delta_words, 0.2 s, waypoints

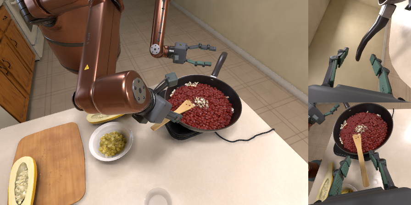R 43 426 335, 39 79 47, 73 4 -69, 64. L 275 473 721, 98 1 -20, -1 100 0, 76. Camera 1548, -1 75 66, 100 1 0

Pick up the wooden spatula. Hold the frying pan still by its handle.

R right 0 tipaway 0 L right 3 down 4 away 1 tipaway 1 cw 1 tipright 1
